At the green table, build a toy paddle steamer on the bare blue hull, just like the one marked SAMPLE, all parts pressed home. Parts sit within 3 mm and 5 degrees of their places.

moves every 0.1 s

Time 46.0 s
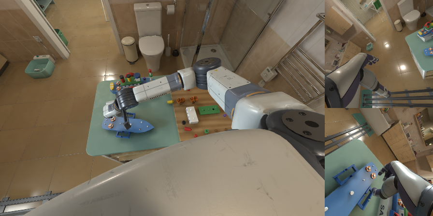C560 R441650324496597525402501481027t515520624i515579626m506543574r490540566l479539559e544584338 L356545249500600500540500408096t515512623i521394624m504394625r487393622l472396602e373557173 E477560

R546495518496479498500t500501500i500495500
R542497517496479498500t500501500i500496500
R540498517496479498500i500496500
R539499517496479499500t500507499i501491498m500500498r500500498l500500499
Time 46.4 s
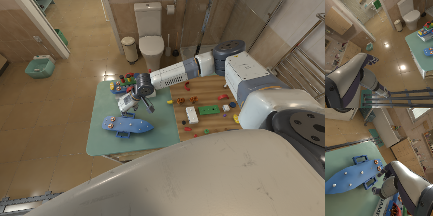C560 R458648331492598519411502454022t515521624i515572626m506543574r490540566l479539559e558572342 L356545249500600500540500408096t515512623i521394624m504394625r487393622l472396602e374557173 E477560

R538500517496479498500t500502500i500497500m499500500r500499500l500500501
R538501516496479498500i500502500m500500501
R537500516497479498500t500498501r500500501l500500501
R537500515497479498500
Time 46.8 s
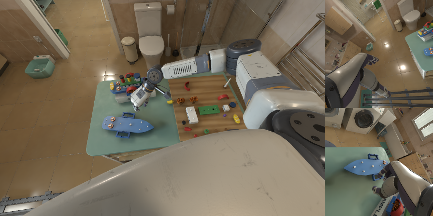C560 R472648337490599512427501432019t515523624i515570625m506543574r490540566l479539560e568571341 L356545249500600500540500408096t515512623i521394624m504394625r487393622l472396602e373557173 E477560

R536500515497479497500t500499500
R537501515497479497500e507498499
R536500515498479497500
R537500516498479497500
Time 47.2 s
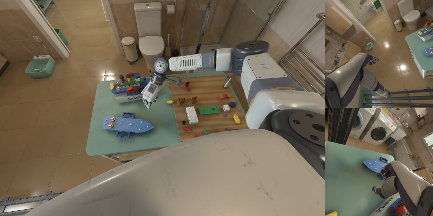C560 R486648343490599506449500414020t515522624i515571625m506543575r490540566l479539560e573571340 L356545249500600500540500408096t515512623i521394624m504394625r487393622l472396602e374557173 E477560

R538500516498479496500
R539501516499479496500
R541501517499479496500
R542502518499479496500e502493501
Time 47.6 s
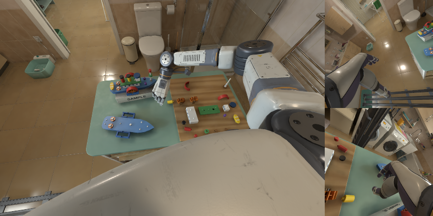C560 R499648348493600502471500404020t515522624i515571625m506543575r490540566l479539560e574570339 L356545249500600500540500408096t515512623i521394624m504394625r487393622l472396602e373557173 E477560

R543502519499480496500e502492501
R543503518500481496500e503493501
R541504517500484496500
R538505515500487496500
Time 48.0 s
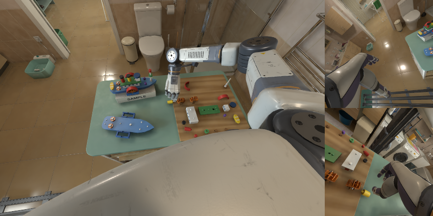C560 R516649355496600500497500400020t515522624i515571625m506543575r490540566l479539560e576568340 L356545249500600500540500408096t515512623i521394624m504394625r487393622l472396602e373557173 E477560

R531506513500490497500
R525507510500492498500
R515508506500495499500
R509508503500497499500
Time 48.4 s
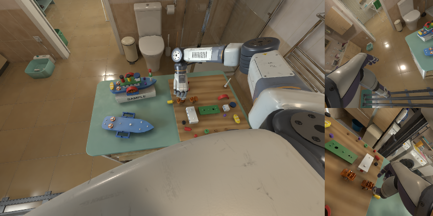C560 R528651360499600499510499401020t515522624i515571625m506543575r490540566l479539560e577568339 L356545249500600500540500408096t515512623i521394624m504394625r487393622l472396602e373557173 E477560

R503506501
hold
hold
hold
R500503500501500500500
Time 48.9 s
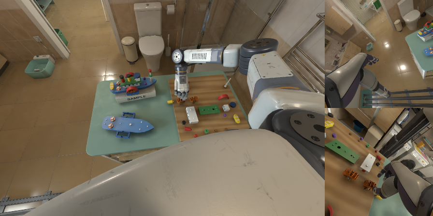C560 R529653360500600499511499401020t515522624i515571625m506543575r490540566l479539560e577569339 L356545249500600500540500408096t515512623i521394624m504394625r487393622l472396602e373557173 E477560

R499507500501499500500
R499512500
R499515500500499500500
R500516501e494504500
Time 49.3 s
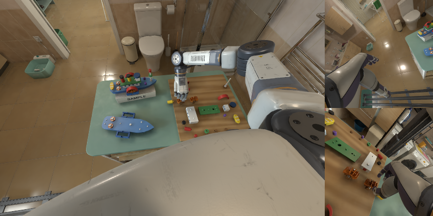C560 R529657360500600500512500401020t515522624i515571625m506543575r490540566l479539560e576571339 L356545249500600500540500408096t515512623i521394624m504394625r487393622l472396602e373557173 E477560

R500514500t500505500i500496500
R500511500
R500508500i500496500
R500505500t500504500i500495500
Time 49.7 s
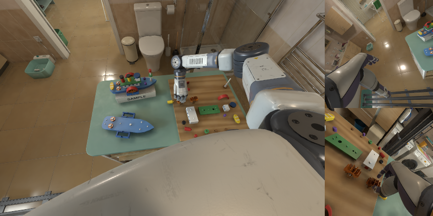C560 R529661360500600500513500401014t515527624i515568625m506543575r490540566l479539560e574573339 L356545249500600500540500408096t515512623i521394624m504394625r487393622l472396602e373557173 E477560

Rt500504500
Rt500504500i500495500
Rt500504500i500495500
Rt500499500i500495500
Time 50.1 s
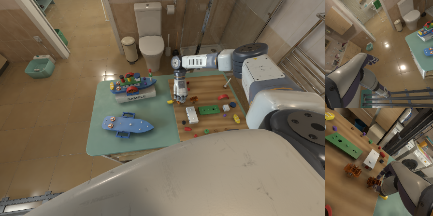C560 R529662360500600500513500401009t515529625i515563626m506543575r490540566l479539560e573573339 L356545249500600500540500408096t515512623i521394624m504394625r487393622l472396602e373557173 E477560

Rt500504499i500496499m500500499
Rt501512496i502490496m500500497r500500498l500500498
Rt502520494i503484494r500500497l501500497
Rt502521493i503482493m500500497
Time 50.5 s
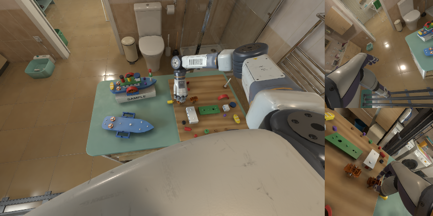C560 R529662360500600500513500401007t515530624i516561625m507543572r490540565l479539558e573573339 L356545249500600500540500408096t515512623i521394624m504394625r487393622l472396602e373557173 E477560

R500497500m500500497r500500497l501501497
R500491500m500500497r500500497
R498484498m500500497l500500498
R493479495m500500497r500500497l500500498
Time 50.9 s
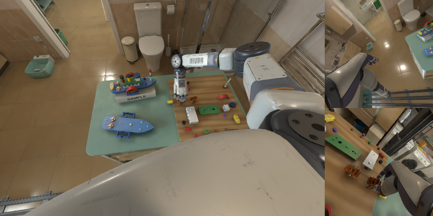C560 R529659360500600500513500401007t515531624i515561625m507544569r490540561l479540555e575572339 L356545249500600500540500408096t515512623i521394624m504394625r487393622l472396602e373557173 E477560

R482477489500501500500
R470480481500502500500m500500497r500501497l500501498
R460485473500503500500e490496504
R454490470500503500500m500500497r500501498l500501498e482498506
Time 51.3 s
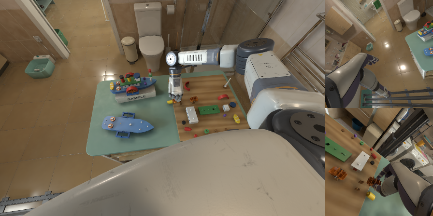C560 R519651353500600501510501401007t515531624i515561625m507544566r490541558l479541553e574569340 L356545249500600500540500408096t515512623i521394624m504394625r487393622l472396602e373557173 E477560

R452493469499503500500e478501506
R451496468499504500500e475505505
R451498469500505501500i503481493m500501498r499501499l500501499e474506504
R451499468500505501500e472507503
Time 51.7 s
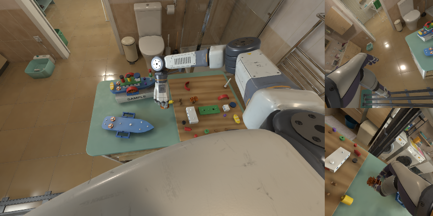C560 R500649341500600500505500400007t515531624i515561625m507544564r490541557l478541552e565570342 L356545249500600500540500408096t515512623i521394624m504394625r487393622l472396602e374557173 E477560

R452499468499504500500e470508502
R451499467499504500500r500502499e467509501
R450500468500505500500e465508500
R451500469500505501500e465507499
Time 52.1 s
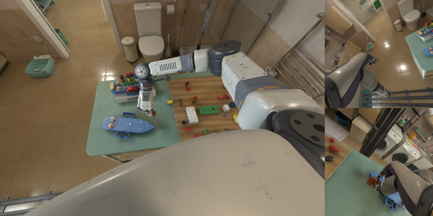C560 R481649329501600500500500400007t515531624i515561625m507545562r490543556l478542551e552574342 L356545249500600500540500408096t515512623i521394624m504394625r487393622l472396602e373557173 E477560

R451501468500505501500e463507497
R452501468500504501500e461507495
R453502469500504500500e460509492
R456502471500503500500e462507491
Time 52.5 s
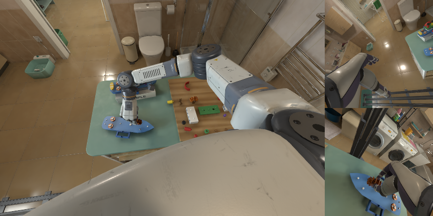C560 R463650316500600500494500400007t515531624i515561625m507545562r490543556l478542551e536576340 L356545249500600500540500408096t515512623i521394624m504394625r487393622l472396602e373557173 E477560

R460503474500503501500e465507490
R465504477500502501500e469506490
R471506482500502501500e474506490
R477507485
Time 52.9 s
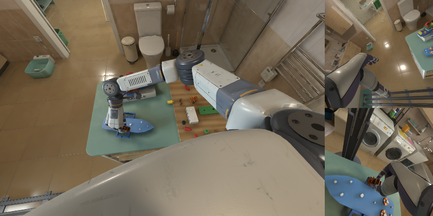C560 R449651307500600500491500400007t515531624i515561625m507545562r490543556l478542551e524579336 L356545249500600500540500408096t515512623i521394624m504394625r487393622l472396602e374557173 E477560

R484508490
R491509494
R497507498
R500504500500501500500
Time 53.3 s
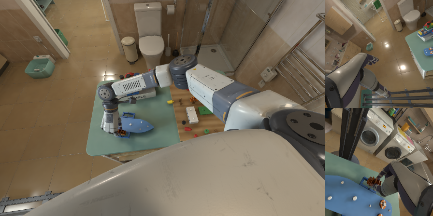C560 R444654304500600500490500401007t515531624i515561625m507545562r490543556l478542551e519581334 L356545249500600500540500408096t515512623i521394624m504394625r487393622l472396602e374557173 E477560

hold
hold
hold
R500503501499500500500
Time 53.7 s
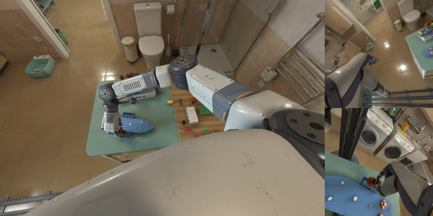C560 R444655304500600500489500401007t515531624i515561625m507545562r490543556l478542551e519581334 L356545249500600500540500408096t515512623i521394624m504394625r487393622l472396602e373557173 E477560

R499507502497500500500
R499510502
R500510502498500501500
R500509501499500501500
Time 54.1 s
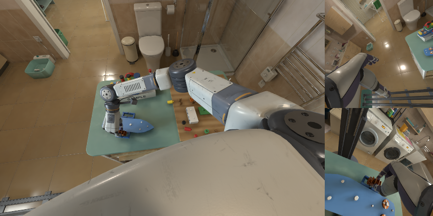C560 R444658305500600497489497401007t515531624i515561625m507545562r490543556l478542551e519584332 L356545249500600500540500408096t515512623i521394624m504394625r487393622l472396602e374557173 E477560

R500509501
R499508500
R500507500
R500509500
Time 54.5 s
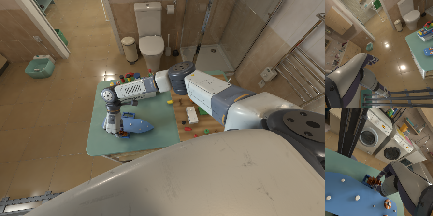C560 R444661305499600496489496401007t515531624i515561625m507545562r490543556l478542551e519586331 L356545249500600500540500408096t515512623i521394624m504394625r487393622l472396602e374557173 E477560

R500511500
R500509500
hold
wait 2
Rt501516495i503484494
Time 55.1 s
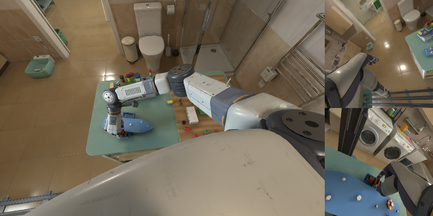C560 R444664305499600496489496401007t515531624i515561625m507545562r490543556l478542551e518588330 L356545249500600500540500408096t515512623i521394624m504394625r487393622l472396602e373557173 E477560

Rt500507498i501493498
Rt500499500i500501500
Rt500497500i500503500
Rt500495500i500504500
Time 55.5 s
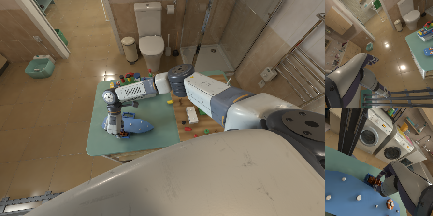C560 R444664305499600496489496401010t515530624i515564625m507545562r490543556l478542551e518588330 L356545249500600500540500408096t515512623i521394624m504394625r487393622l472396602e373557173 E477560

hold
Rt500498500i499503500m500500502r500499501l500499501
Rt500499500i500502500m500499506r500499502l500500503
R500499500m500498507r500498506l500499504
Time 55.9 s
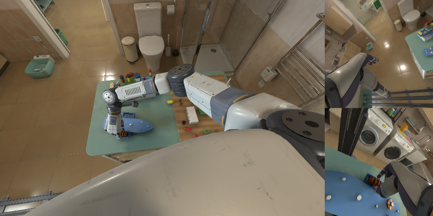C560 R444664305499600496489496401015t515526624i515567625m507544564r490542557l478542552e518588330 L356545249500600500540500408096t515512623i521394624m504394625r487393622l472396602e373557173 E477560

R500495500i500501500m499499507r500499504l501498506
R500488500t500496500i500503500m499501504r500498506
R505480502m500501504r500499505l500499502e506487510
R511474506500499500500i500502500m500500502l500500502e513482514
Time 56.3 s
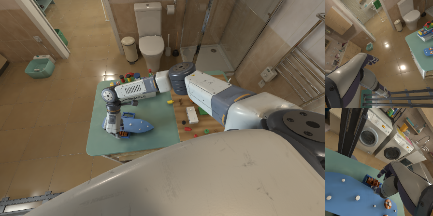C560 R444661305499600496489496401018t515524624i515570625m506544571r490540563l479540557e519585332 L356545249500600500540500408096t515512623i521394624m504394625r487393622l472396602e374557173 E477560

R524473513500498500500m500500502
R536475519m500500502r500500501
R546481525500498499500
R551486527500497499500l501499501e545484515
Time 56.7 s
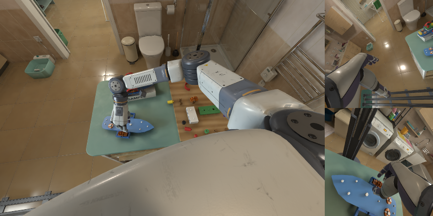C560 R457650312499600497491497400020t515522624i515571625m506543574r490540566l478540559e532579339 L356545249500600500540500408096t515512623i521394624m504394625r487393622l472396602e374557173 E477560

R553491529500497500500
R554495529500497500500
R555498529501496499500
R554499529501496499500e542489502
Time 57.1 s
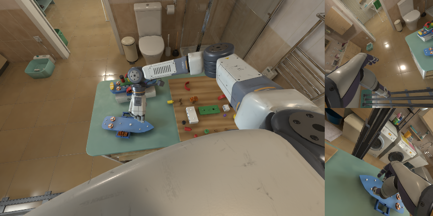C560 R477648323499600497496497400020t515522624i515571625m506544574r490540566l479539560e550575342 L356545249500600500540500408096t515512623i521394624m504394625r487393622l472396602e373557173 E477560

R555500530501496499500e541488500
R554500529501496500500e539489498
R554500529501496499500e539491495
R553500529501496499500e536491494
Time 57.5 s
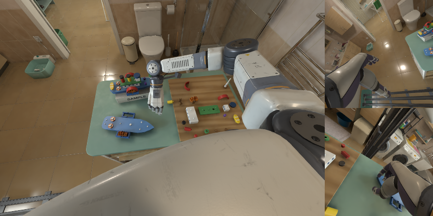C560 R496648333499600499501499400020t515522624i515571625m506544574r490540566l479539560e567571341 L356545249500600500540500408096t515512623i521394624m504394625r487393622l472396602e373557173 E477560

R554500529500496499500e534491493
R555500529500496500500e532491492
R555501529501496500500e530492491
R554502529501497499500e526494491
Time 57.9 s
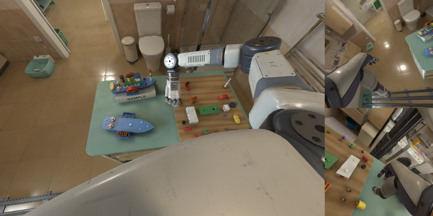C560 R517648345499600499506499400020t515522624i515571625m506544574r490540566l479539560e579567338 L356545249500600500540500408096t515512623i521394624m504394625r487393622l472396602e374557173 E477560

R553502528501497499500e522495492
R550502528e518495493
R544503524501498500500e515496494
R538505521501498500500e511498495
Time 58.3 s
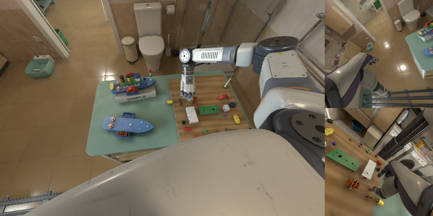C560 R536649356500600500509500400020t515522624i515571625m506544574r490540566l479539560e587565335 L356545249500600500540500408096t515512623i521394624m504394625r487393622l472396602e373557173 E477560

R532506517
R526506514500499499500
R517508509500499499500
R509508505
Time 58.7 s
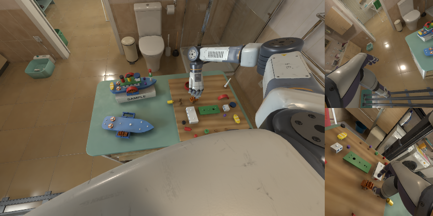C560 R549651362500600500511500401020t515522624i515571625m506544574r490540566l479539560e589566334 L356545249500600500540500408096t515512623i521394624m504394625r487393622l472396602e373557173 E477560

R504506502
R501503501
hold
hold
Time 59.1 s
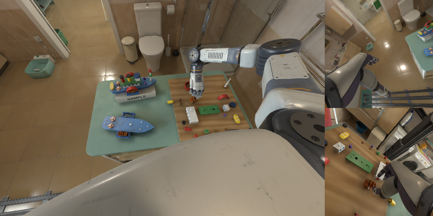C560 R550653363500600501511501401020t515522624i515571625m506544574r490540566l479539560e589567334 L356545249500600500540500408096t515512623i521394624m504394625r487393622l472396602e373557173 E477560

hold
R500503500
R500507500501499500500
R500512500
R500515499501499500500
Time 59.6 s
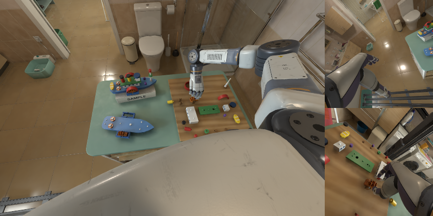C560 R550655363500600501512501401020t515522624i515571625m506544574r490540566l479539560e589568334 L356545249500600500540500408096t515512623i521394624m504394625r487393622l472396602e373557173 E477560

R500516499
R500514500t500504501i500495500
R500511500
R500508500t500504500i500495500
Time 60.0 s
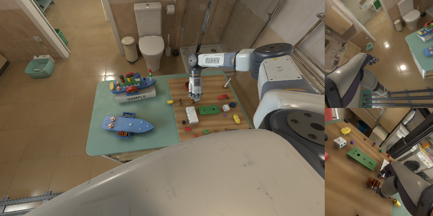C560 R550661363500600502513502401016t515525625i515568625m506544574r490540566l479539560e587570334 L356545249500600500540500408096t515512623i521394624m504394625r487393622l472396602e373557173 E477560

R500505500t500505500i500495500
Rt500506500i500495500
Ri500495500
Rt500505500i500495500
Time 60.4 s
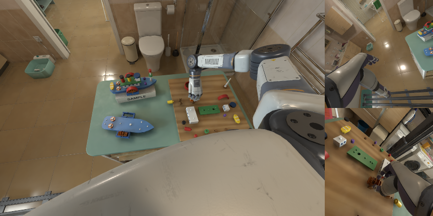C560 R550662363500600502513502401009t515529625i515563626m506544574r490540566l479539560e586571334 L356545249500600500540500408096t515512623i521394624m504394625r487393622l472396602e373557173 E477560

Rt500505499i500495499
Rt501512496i502488496m500500497r500500498l500501498
Rt502519493i503482493r500500497l501500497
Rt502521492i503481492m500500497
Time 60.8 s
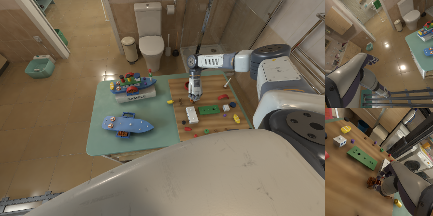C560 R550662363500600502513502401007t515531624i515561625m507544572r490540564l479539558e586571334 L356545249500600500540500408096t515512623i521394624m504394625r487393622l472396602e373557173 E477560

Rt502521493i503480493m500500497r500500497l501500497
R500496500m500500497r500500497
R500491500m500500497l500500498
R496484499i504480492m500500497r500500497l500500498e504488501
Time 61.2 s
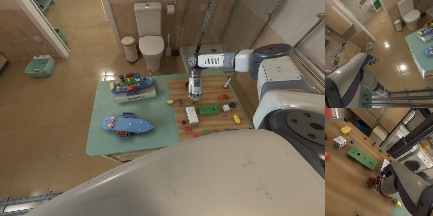C560 R550661363500600502513502401007t515531624i515561626m507544569r490540561l479539555e587570334 L356545249500600500540500408096t515512623i521394624m504394625r487393622l472396602e373557173 E477560

R490478497e504487501
R477477494500501501500m500500497r500501497l500501498e499490503
R463480490500502500500e492494505
R451486487500503500500m500500497l500501498
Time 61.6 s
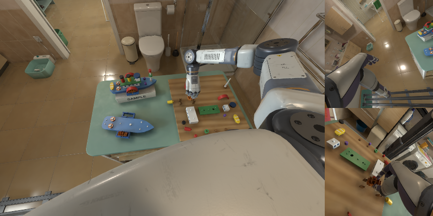C560 R542653361500600502511502401007t515531624i517561626m507544566r491540558l479540553e587567335 L356545249500600500540500408096t515512623i521394624m504394625r487393622l472396602e373557173 E477560

R444490486499503500500r499501498
R442494485499504500500
R442497484499504500500t503521493m500501499l500501499e468505511
R443498484500504500500m500501499r500502499e466505510
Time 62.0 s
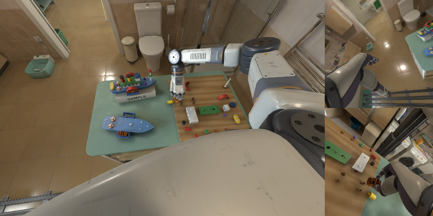C560 R523650355500600501507501400007t514531624i517561626m507544564r490541557l479541552e576568339 L356545249500600500540500408096t515512623i521394624m504394625r487393622l472396602e374557173 E477560

R442499484500504501500e464506509
R441500484500505501500e462508507
R441500484499505500500e460508505
R441500484499505500500e459508503
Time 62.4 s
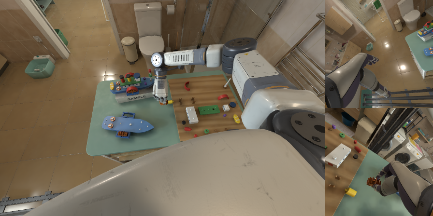C560 R498649348500600501501501400007t515531624i517561626m507545563r490543556l478541551e561571342 L356545249500600500540500408096t515512623i521394624m504394625r487393622l472396602e373557173 E477560

R442500484500504500500t504521493e456507502
R442500484500504501500e455507500
R442500484500504501500e454507497
R444502485500504501500e454507494
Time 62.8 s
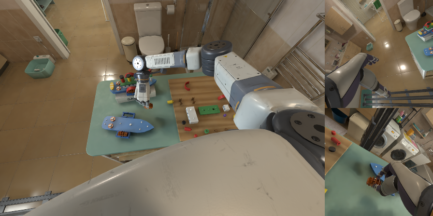C560 R476650342500600500495500400007t515531624i517561626m507545563r490543556l478541551e544574342 L356545249500600500540500408096t515512623i521394624m504394625r487393622l472396602e373557173 E477560

R446502485500504500500e455507491
R452503487500503500500e457505490
R457504488
R465506491501502501500
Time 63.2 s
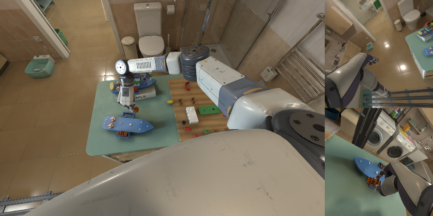C560 R456651337501600500491500400007t515531624i517561626m507545563r490543556l478541551e526576338 L356545249500600500540500408096t515512623i521394624m504394625r487393622l472396602e374557173 E477560

R471507492t504521493
R480508494
R489509497500500500500
R496508499
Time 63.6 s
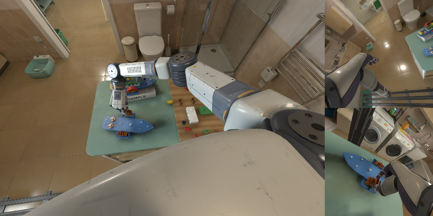C560 R448654334500600500490500401007t516531624i517561626m507545563r490543556l478541551e518579334 L356545249500600500540500408096t515512623i521394624m504394625r487393622l472396602e374557173 E477560

hold
hold
hold
R500504501499502500500
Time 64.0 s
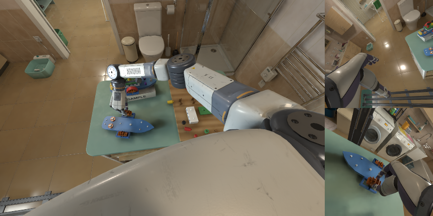C560 R447655334500600500490500401007t516531624i517561626m507545563r490543556l478541551e517579333 L356545249500600500540500408096t515512623i521394624m504394625r487393622l472396602e373557173 E477560

R499507502498503500500
R498510502498504500500
R498509502498503501500
R499510501
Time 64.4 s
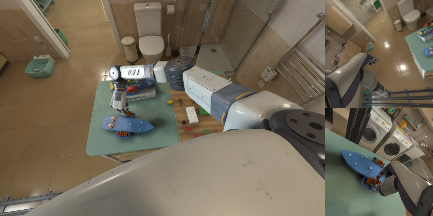C560 R447657334500600498486498401007t516531624i517561626m507545563r490543556l478541551e516582332 L356545249500600500540500408096t515512623i521394624m504394625r487393622l472396602e373557173 E477560

R500509500
R500508500
R500507500
R500509500t504521493
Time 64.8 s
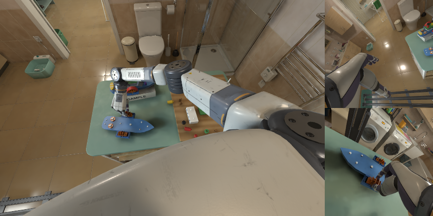C560 R447661335499600497485497401007t516531624i517561626m507545563r490543556l478541551e514584330 L356545249500600500540500408096t515512623i521394624m504394625r487393622l472396602e373557173 E477560

R500510500
R500508500
hold
hold
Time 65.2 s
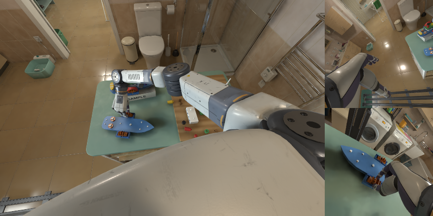C560 R447664335499600497485497401007t517531624i517561626m507545563r490543556l478541551e513585329 L356545249500600500540500408096t515512623i521394624m504394625r487393622l472396602e374557173 E477560

R500500500
hold
Rt502511497i500490497
Rt500499500i500499500
